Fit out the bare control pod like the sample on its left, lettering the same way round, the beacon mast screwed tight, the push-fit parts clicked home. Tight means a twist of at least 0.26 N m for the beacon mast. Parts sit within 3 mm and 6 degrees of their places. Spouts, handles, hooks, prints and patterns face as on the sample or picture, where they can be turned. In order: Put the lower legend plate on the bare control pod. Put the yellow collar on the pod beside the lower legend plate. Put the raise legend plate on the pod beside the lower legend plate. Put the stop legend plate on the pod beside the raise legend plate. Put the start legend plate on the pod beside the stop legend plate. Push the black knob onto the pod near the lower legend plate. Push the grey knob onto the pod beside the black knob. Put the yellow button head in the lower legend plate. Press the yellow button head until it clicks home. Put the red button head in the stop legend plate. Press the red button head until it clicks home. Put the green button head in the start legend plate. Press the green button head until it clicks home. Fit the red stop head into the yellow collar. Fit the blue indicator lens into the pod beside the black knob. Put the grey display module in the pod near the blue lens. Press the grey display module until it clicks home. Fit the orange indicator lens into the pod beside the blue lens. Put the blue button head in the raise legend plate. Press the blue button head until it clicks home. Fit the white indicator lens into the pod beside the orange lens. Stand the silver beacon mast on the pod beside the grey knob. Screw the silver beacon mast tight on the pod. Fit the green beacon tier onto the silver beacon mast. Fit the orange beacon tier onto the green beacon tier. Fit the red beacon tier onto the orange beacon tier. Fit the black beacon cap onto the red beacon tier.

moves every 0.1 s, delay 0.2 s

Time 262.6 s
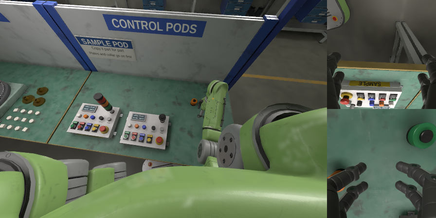C562 R569670337499600500482500402047t518468647i518531647m482532646r482468647e550616264 L355660239503595532400500510126t518574647i518426647m482426647r482574647e425623233 E490562

hold
hold
R501500499
R501499499e500496499 L501498499e500499500
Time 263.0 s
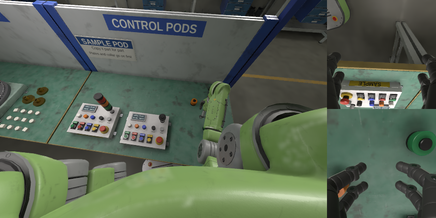C562 R571670337500600500482500402047t518468647i518531647m482532646r482468647e550617263 L355660239503595532400500510126t518574647i518426647m482426647r482574647e425623233 E490562

R501493499e499491498 L501493499e500494500
R501485500e500486500 L500484500e500486500
R501478500e500482500 L501477500e500479500
R501476500e500478500 L501475500e500476500
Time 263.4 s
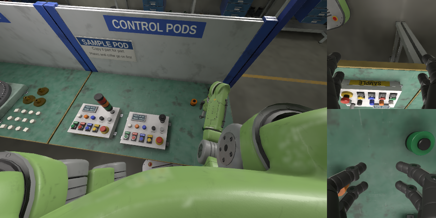C562 R571670336500600500482500402047t518468647i518531647m482532646r482468647e550617263 L355660239503595532400500510126t518574647i518426647m482426647r482574647e425624233 E490562

R501476499e500476499 L501475499e500476500
R500478499e500477499 L501478499e500478500
R500484499e499480499 L501484499e501483500
R500493500 Le500493500
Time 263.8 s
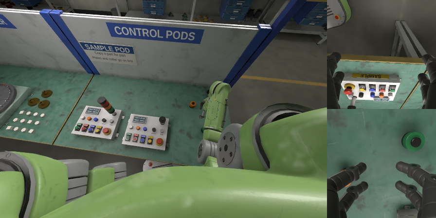C562 R571670337500600500482500402047t518468647i518531647m482532646r482468647e550618263 L355659239503595532400500510126t518574647i518426647m482426647r482574647e425624233 E490562

Re500497499 Le500499500
R501500500e499500499 Le500500500
Re500499499 L500498500
hold
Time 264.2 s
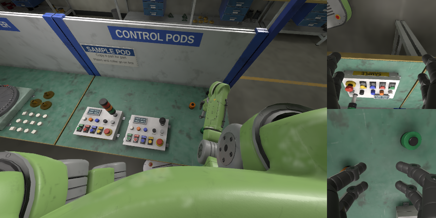C562 R571670337500600500482500402047t518468647i518531647m482532646r482468647e550616263 L355660239503595532400500510126t518574647i518426647m482426647r482574647e425623233 E490562

B499501498
B492505488
B482512471
B474519456
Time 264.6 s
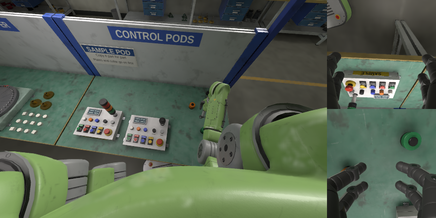C562 R571671336500600500482500402047t518468647i518531647m482532646r482468647e550616263 L355660239503595532400500510126t518574647i518426647m482426647r482574647e425623233 E490562

B472521453
B477516463
B488508481
hold
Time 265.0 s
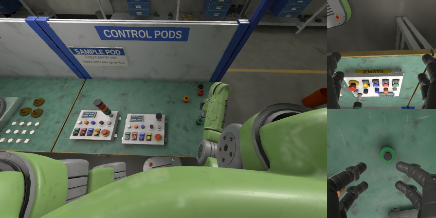C562 R571670336500600500482500402047t518468647i518531647m482532646r482468647e549616265 L355660238503595532400500510126t518574647i518426647m482426647r482574647e425623234 E490562

R503505509
hold
hold
hold
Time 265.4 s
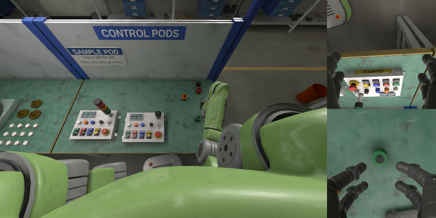C562 R571671337500600500482500402047t518468647i518531647m482532646r482468647e550616264 L355660239503595532400500510126t518574647i518426647m482426647r482574647e425623233 E490562

hold
hold
hold
hold
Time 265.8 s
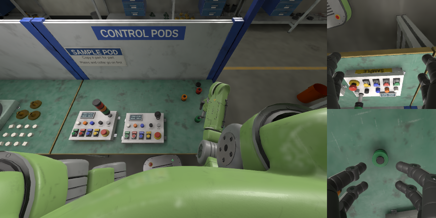C562 R571670337500600500482500402047t518468647i518531647m482532646r482468647e550616264 L355660239503595533400500510126t518574647i518426647m482426647r482574647e425623234 E490562

hold
R501510501
R501520500
R501531500500499500500
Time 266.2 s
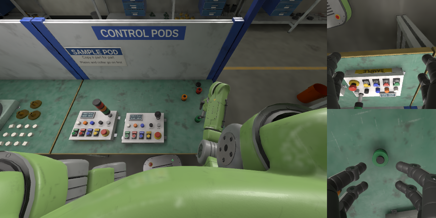C562 R571671336500600500482500402047t518468647i518531647m482532646r482468647e550616263 L355660239503595532400500510126t518574647i518426647m482426647r482574647e425623233 E490562

R501536502
R501533502
R501524502501499500500
R501513501
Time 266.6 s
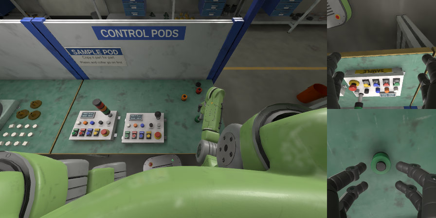C562 R571684338500600499483499402047t518468647i518531647m482532646r482468647e550620264 L355660239503595532400500510126t518574647i518426647m482426647r482574647e425623233 E490562

R501504500
hold
hold
hold
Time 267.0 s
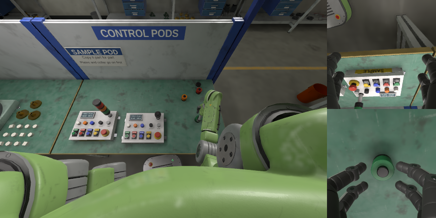C562 R571689338500600500484500401047t518468647i518531647m482532646r482468647e550623264 L355660239503595532400500510126t518574647i518426647m482426647r482574647e425623233 E490562

hold
R501509499
R500517499
R499520498
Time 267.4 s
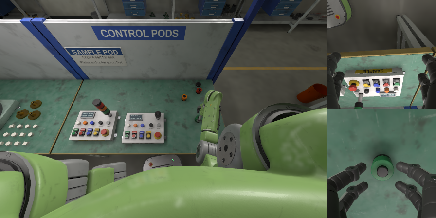C562 R571689338500600500484500401047t518468647i518531647m482532646r482468647e550623264 L355660239503595532400500510126t518574647i518426647m482426647r482574647e425623233 E490562

R500517498
R500511499
hold
hold
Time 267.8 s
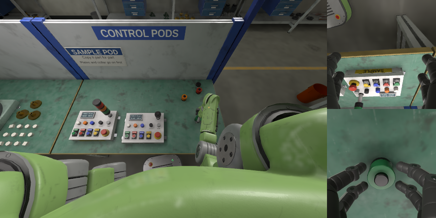C562 R571697337500600500484500401047t518468647i518531647m482532646r482468647e550625264 L355660239503595532400500510126t518574647i518426647m482426647r482574647e425623233 E490562

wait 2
Rt500503500i500497500m500498500r500503500
Rt500509500i500492500m500492500r500508500
Rt500512500i500488500m500489500r500512500
Rt500505500i500494500m500489500r500511500
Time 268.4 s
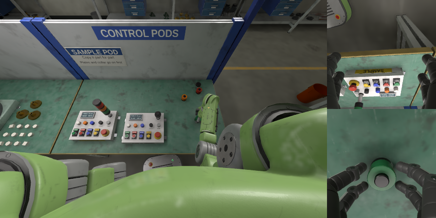C562 R571697338500600500484500401044t518470647i518530647m482531646r482469647e550625264 L355660239503595532400500510126t518574647i518426647m482426647r482574647e425623233 E490562

Ri500499500m500496500r500505500
R501500499t500508497i500490497m500492497r500508497
Rt500520493i500474490m500476491r500524490
Rt500524490i500468486m500470486r500530486
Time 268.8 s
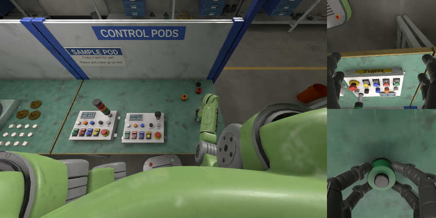C562 R571697338500600500484500401032t518476647i518524647m482524647r482477647e550625264 L355660239503595532400500510126t518574647i518426647m482426647r482574647e425623233 E490562

R500497500t500522491i500470487m500471487r500528487
R498487501t499520492i500472488m500473489r500526489
R493476502t499519492i500473488m500474489r500525489
R478467507500498500500t499518493i500474489m500475490r500524490
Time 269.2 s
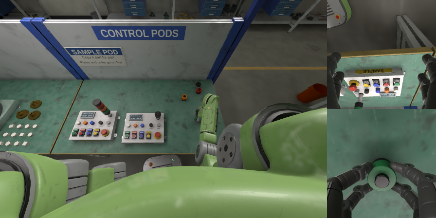C562 R570696337500600500483500401026t519480646i518522646m482522646r482480646e550625264 L355660239503595532400500510126t518574647i518426647m482426647r482574647e425623233 E490562

R461465510500496500500t499519492i500472488m500474489r500525489
R449469512500494500500t499522491i500469486m500470487r500528487
R442475509499492500500t499524489i500466484m500468485r500531485
R439478504499491501500t499525489i500465483m500466484r500532484
